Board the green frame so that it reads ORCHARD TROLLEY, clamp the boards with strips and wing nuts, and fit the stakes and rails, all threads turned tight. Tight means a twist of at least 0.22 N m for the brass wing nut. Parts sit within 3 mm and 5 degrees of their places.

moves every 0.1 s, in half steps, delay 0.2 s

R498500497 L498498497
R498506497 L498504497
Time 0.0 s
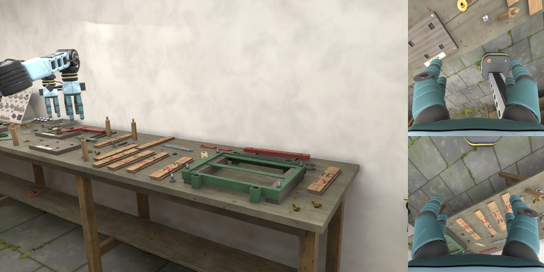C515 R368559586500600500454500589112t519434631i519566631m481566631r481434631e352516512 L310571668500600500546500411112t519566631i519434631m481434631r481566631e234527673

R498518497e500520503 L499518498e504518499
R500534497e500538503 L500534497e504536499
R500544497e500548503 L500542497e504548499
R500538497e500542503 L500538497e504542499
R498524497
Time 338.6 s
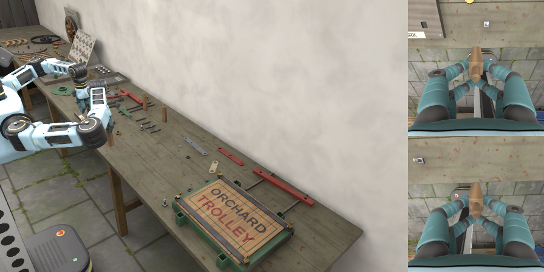C532 R389689554500600501562500421016t518484630i519516630m481505626r481494626e405648477 L350690603501600500562500422016t519516630i519484630m481495627r481505627e286644636

B499432499
B499430499
B499429499
B499429499
B499428499
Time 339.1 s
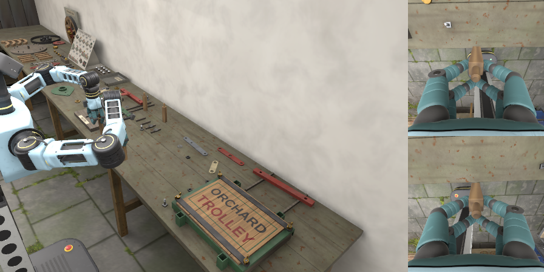C532 R412690526500600501561501421016t518484630i519516630m481505626r481494626e428648448 L374690575501600500562500421016t519516630i519484630m481495627r481505627e309644608

B499427499
B499427499
B498427499
B498428499
B499428499
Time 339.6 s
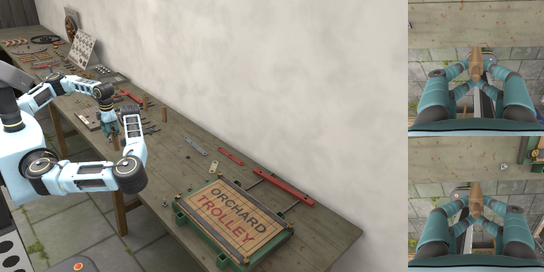C532 R439690492500600501561501421016t518484630i519516630m481505626r481494626e452648417 L401690541500600500562500421016t519516630i519484630m481495627r481505627e334644577

B500429499
B499431499
B499433499
B499434499
B499436499
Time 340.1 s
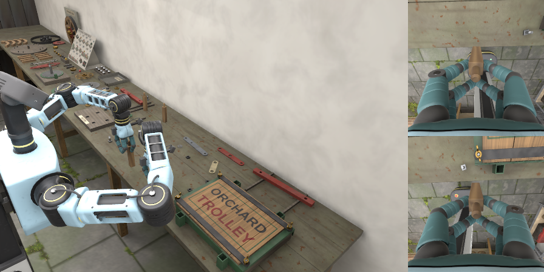C532 R463690462500600501561501420016t518484630i519516630m481505626r481494626e475648387 L425690512500600500561500421016t519516630i519484630m481495627r481505627e357644548

B499438499
B499441499
B499443499
B499446499
B499449499
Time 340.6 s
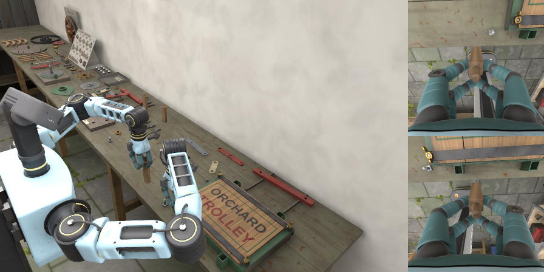C532 R481690438500600501560501420016t518484630i519516630m481505626r481494626e495648361 L443690488500600500561500421016t519516630i519484630m481495627r481505627e378644523

B499453499
B500456499
B500460500
B500463500
B499467500
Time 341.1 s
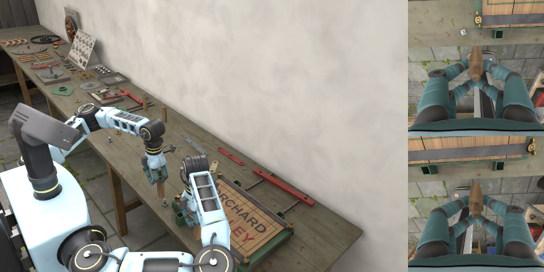C532 R497690418500600501560501420016t518484630i519516630m481505626r481494626e510648342 L459690467500600500561500421016t519516630i519484630m481495627r481505627e394644503

B499471499
B499476499
B500480500
R496498502 B500484500
B500488500
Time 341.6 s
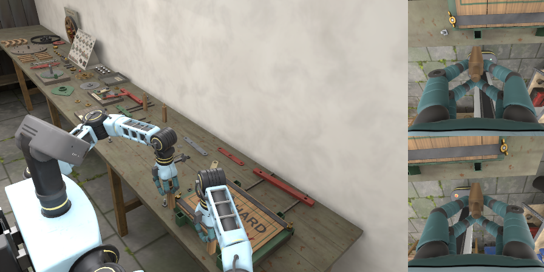C532 R507690405500600501560501420016t518484630i519516630m481505626r481494626e519648330 L469690455500600500561500420016t519516630i519484630m481495627r481505627e403644492

B500493500
hold
hold
hold
hold
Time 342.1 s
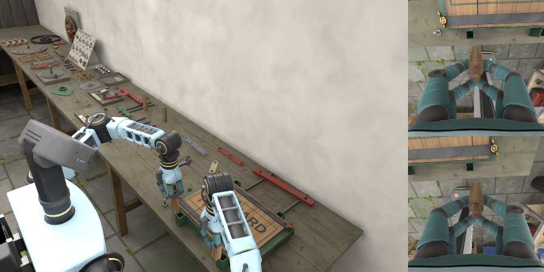C532 R510690402500600501560501420016t518484630i519516630m481505626r481494626e521648327 L472690452500600500561500420016t519516630i519484630m481495627r481505627e405644489

hold
hold
hold
hold
R505502506500500503500 L501502508494500501500
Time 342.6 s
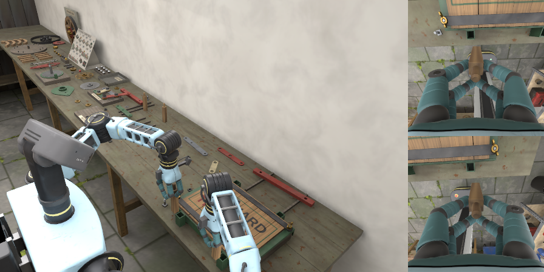C532 R509690402500600501560501420016t518484630i519516630m481505626r481494626e521648327 L472690452500600500561500420016t519516630i519484630m481495627r481505627e405644489

R516508512500500510500 L505508519489498501500
R533518526501498521500 L514516541479494504500
R549524538502498530500 L517526559471492505500
R556528546504498531500 L521530567468492505500
R552530543504498531500 L519532563469494504500
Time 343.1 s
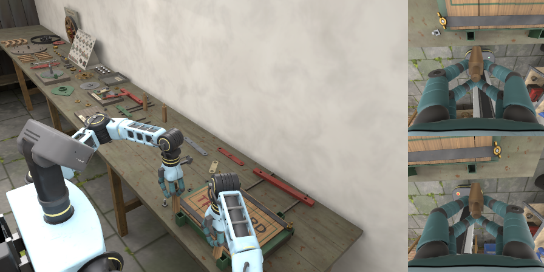C532 R514692406490599501560507420016t518484630i519516630m481505626r481494626e522650330 L474692457498599490563493422016t519516630i519484630m481495627r481505627e404647490

R538530532503498522500 L513530545478496503500
R525530520502498514500 L506528528486496502500
R511528509502500507500 L503526512
R505528504 L499528504
R502528501 L499526502
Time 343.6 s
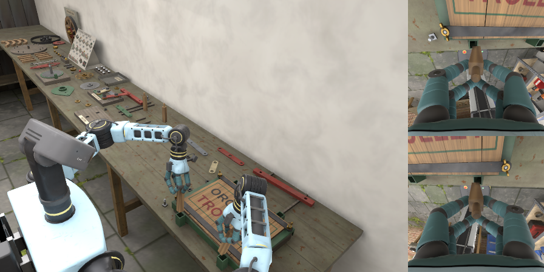C532 R522698412474596502559518421016t518484630i519516630m481505626r481494626e522654336 L477698466496596474566482427016t519516630i519484630m481495627r481505627e403653491

R500526500 L499524502
R498520499 L497520500
R498514499 L498514499
hold
R498502499
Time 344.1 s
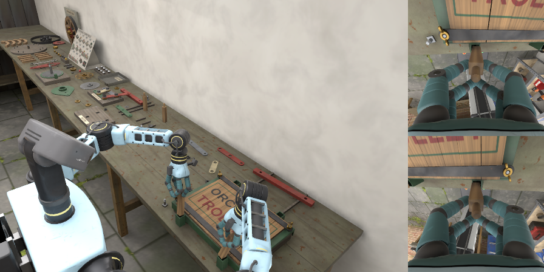C532 R522704413473596502559518421016t518484630i519516630m481505626r481494626e522656336 L477704467496596474566483427016t519516630i519484630m481495627r481505627e403655491

R504500498 L499500504
R508500496 L500498510
R510500497 L499500512
hold
R498500499498500496500 L497500498504500498500
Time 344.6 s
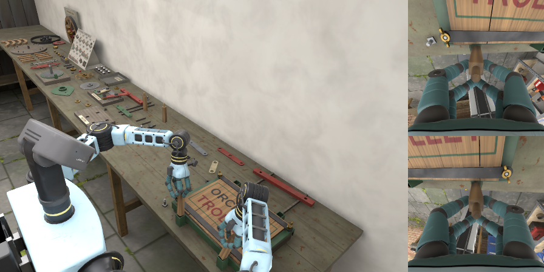C532 R524704413473596502559518421016t518484630i519516630m481505626r481494626e522657336 L477704468496596474566483427016t519516630i519484630m481495627r481505627e403655491

R491502498499498492500 L496502492507502498500
R486504499498498486500 L495504486514502498500
R482506501499498482500 L496506482517502498500
R479508501499498479500 L497508478520502498500
R477508500497498478500 L497510478522502497500
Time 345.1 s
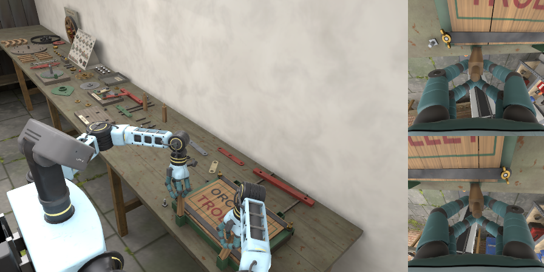C532 R522705413481598501561513422016t518484630i519516630m481505626r481494626e522656336 L477705466498598481565487425016t519516630i519484630m481495627r481505627e403654491

R474510500497498478500 L496512476524502498500
R473512502498498476500 L495512474524500498500
R474512500497500478500 L497512475521500499500
R479510501499500482500 L496510479518500499500
R486506499499500489500 L497506488511502499500
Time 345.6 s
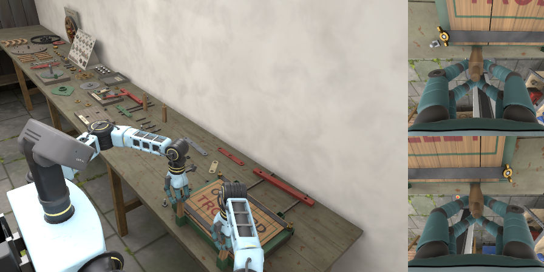C532 R518708413496600500563502422016t518484630i519516630m481505626r481494626e522655337 L477707462499600496564498423016t519516630i519484630m481495627r481505627e405653490

L498502493
hold
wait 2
R498506499 L498506499
R498516499 L498516499501498498500
R498526499 L497526498
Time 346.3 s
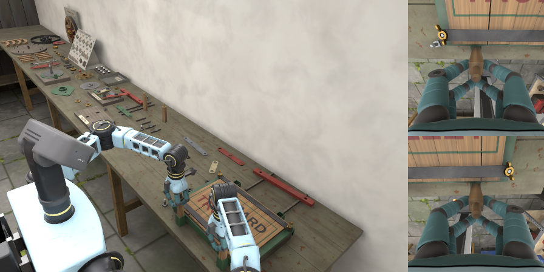C532 R517709413501600499563499422016t518484630i519516630m481505626r481494626e522655337 L477708461499600501564501423016t519516630i519484630m481495627r481505627e406653490

R498532499501500498500 L497532498
R497532498 L498530499
R497528498t500517493m500485492r500516492e501502498 L498526499501498498500
R497520498e499500502 L498520499
R498514499 L498516499
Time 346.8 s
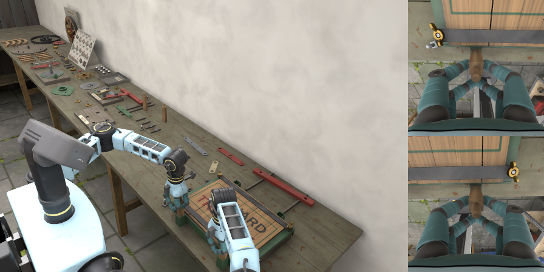C532 R517714413502600499563498422016t518484630i519516630m481505626r481494626e522657337 L477714461500600502564502423016t519516630i519484630m481495627r481505627e406655490

R498510499 L498510499
R498508499 L498508499
Ri500472485m500485491r500515491
R498506499t500513495i500478490m500489494r500511494 L498504499t500487495i500523488m500512493r500487493
Rt500504498i500492497m500496498r500504498 Lt500496499i500508497m500504498r500496498
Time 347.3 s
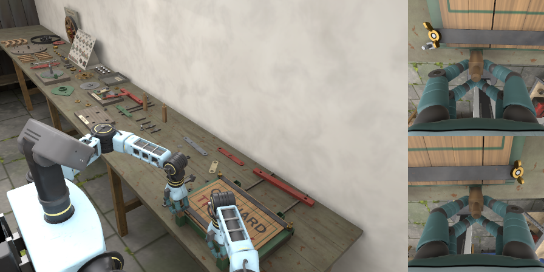C532 R517717413502600500563499422015t518484630i519516630m481505627r481495627e522657337 L476717461500600502565502424016t519516630i519484630m481495627r481505627e406656490

Rt500499500i500501500m500501500r500499500 Lt500501500i500499500m500499500r500501500
Rt500497500i500503500m500503500r500497500 Lt500503500i500497500m500497500r500503500
Rt500495500i500505500m500505500r500495500 Lt500505500i500495500m500495500r500505500
Rt500492500i500508500m500512502r500488502 Lt500508500i500493500m500488502r500512502
Rt500494500i500506500m500513503r500487503 Lt500506500m500487503r500513503
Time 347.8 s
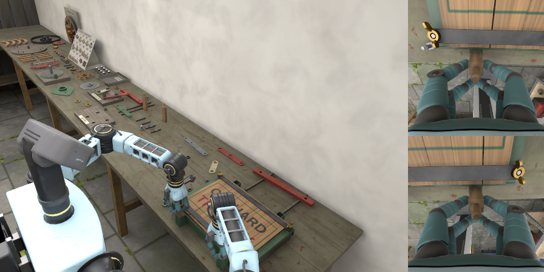C532 R517718413502600500563499422021t518482630i519519630m481508627r481492627e522658337 L477717461500600502565502424021t519518630i519481630m481492627r481508627e406656490

Rt500497501i500503501m500512503r500488503 Lt500503500i500497500m500488503r500512503
Rm500508502 Lt500500501m500492502
Rr500495501 Lr500505502
Lm500497501r500503501
Li500500501
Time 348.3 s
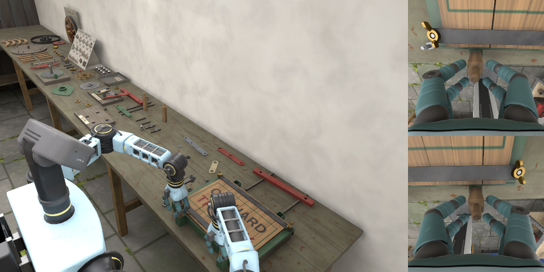C532 R517718413502600499563499422033t518475631i519525631m481522630r481478630e522658337 L477717461500600502565502424033t519525631i519476631m481478630r481522630e406656490

hold
hold
hold
R498490499 L498492499
R498480499 L498482499
R498462499 L498462499
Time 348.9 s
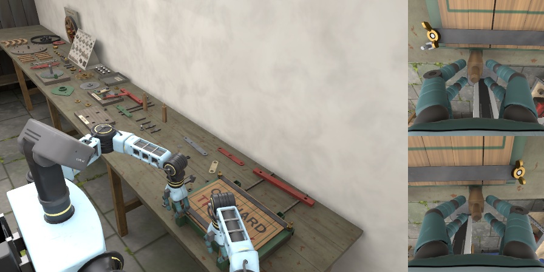C532 R517718413502600499563499422033t518475631i519525631m481524631r481476631e522657337 L477717461500600502565502424033t519524631i519475631m481476631r481524631e406656490

R498446499 L498446499
R497432498 L498434499e502464497
R499426502 L496430499e502468497
R507424511500498500500 L494430505e496470499
R518428522499494502500 L487438513499500502500e489474501
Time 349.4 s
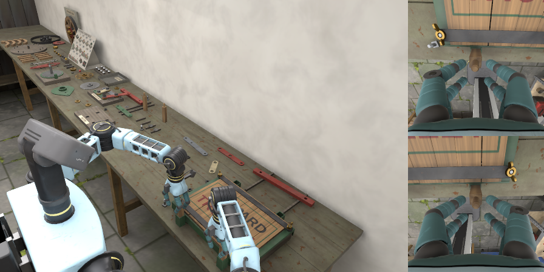C532 R517708413502600500563499422033t518475631i519525631m481524631r481476631e522653337 L477708461500600502565502424033t519524631i519475631m481476631r481524631e406651490

R533442539499488502500 L479460524e477486507
R543458552500482503500 L474482530497500500500
R545474553502482501500 L475498529497500500500
R540482546502484501500 L480504520
R528488532 L487502510
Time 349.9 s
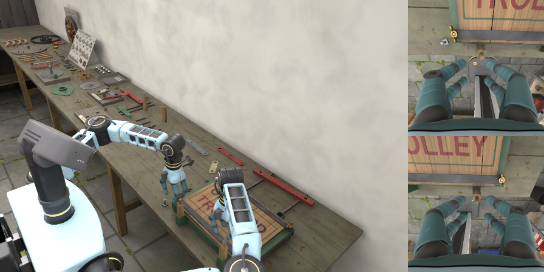C532 R523696420500600499568500427033t518475631i519525631m481524631r481476631e521649345 L473699465500600501565501424033t519524631i519475631m481476631r481524631e401648491

R518492519501494498500 L493500502
R508496509501496498500
hold
R500498500
hold
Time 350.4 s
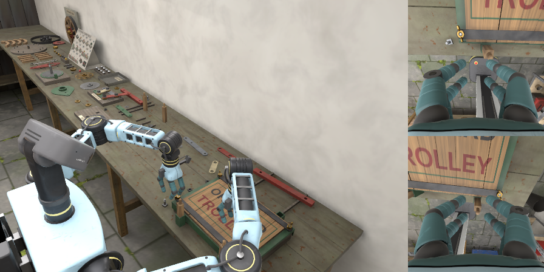C532 R528694426500600500573500432033t518475631i519525631m481524631r481476631e520649350 L472699467500600500565501424033t519524631i519475631m481476631r481524631e399649492

hold
hold
hold
R500500497
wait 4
B500502500
B501505500
B502509500
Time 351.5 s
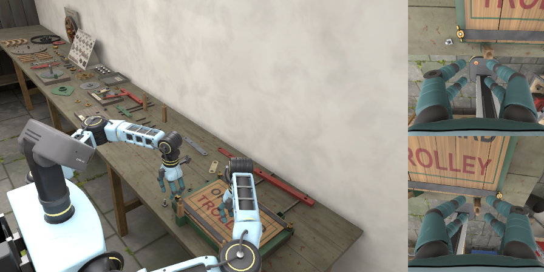C532 R528694426500600500573500432033t518475631i519525631m481524631r481476631e520649350 L471699467500600501565501424033t519524631i519475631m481476631r481524631e399649492

B503513500
B503518500
B503522500
B504525500
B505529500
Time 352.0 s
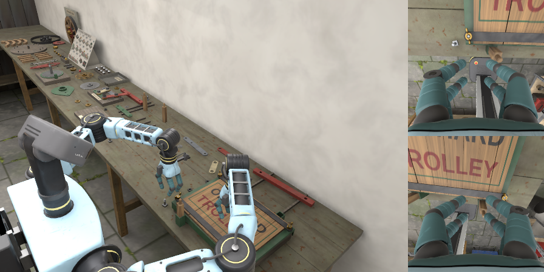C532 R524694433500600500573500432033t518475631i519525631m481524631r481476631e516649357 L468699473499600501565501424033t519524631i519475631m481476631r481524631e396649499

B506533500
B506536500
B507539501
B507543501
B508547500
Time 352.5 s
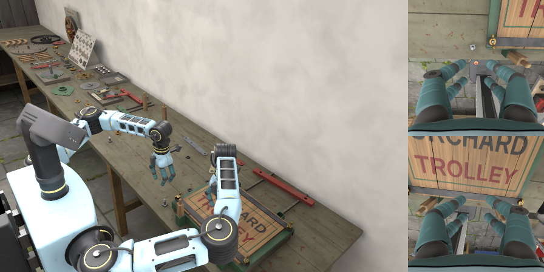C532 R515694449500600500573500432033t518475631i519525631m481524631r481476631e507649373 L459699489499600501565501424033t519524631i519475631m481476631r481524631e387649515

B508550500
R497498500 B509552500
B509555501
B510558500
B510560500
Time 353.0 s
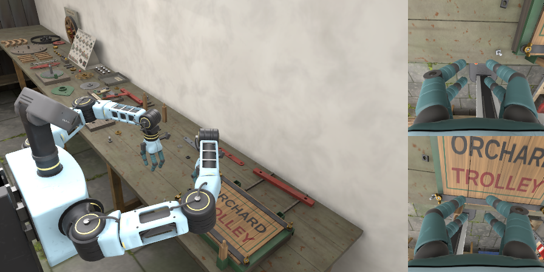C532 R502694473500600500573500432033t518475631i519525631m481524631r481476631e494649397 L445699513500600501565501424033t519524631i519475631m481476631r481524631e373649538

B511562500
B511564501
B511567501
B511569501
B512570500
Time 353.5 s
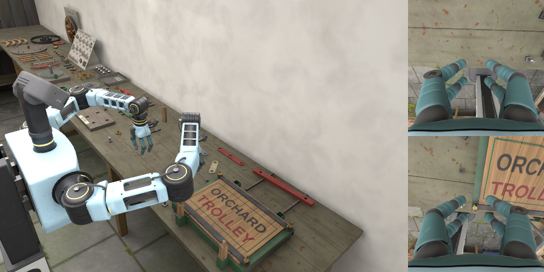C532 R485694502500600500573500432033t518475631i519525631m481524631r481476631e477649427 L429699543499600501565501424033t519524631i519475631m481476631r481524631e356649568

B512571500
B513572500
B513573501
B513574501
B512574500
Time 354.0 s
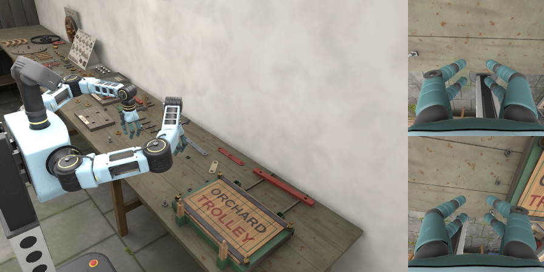C532 R466694536500600500573500432033t518475631i519525631m481524631r481476631e458649461 L409699577500600501565501424033t519524631i519475631m481476631r481524631e337649602

B512574500
B512575500
B513575501
B513574501
B513573501
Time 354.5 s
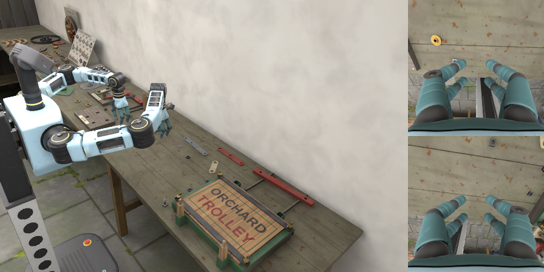C532 R446694572500600500573500432033t518475631i519525631m481524631r481476631e438649496 L389699612500600501565501424033t519524631i519475631m481476631r481524631e317649637

B512573500
B512572500
B512570500
B512569500
B511567500
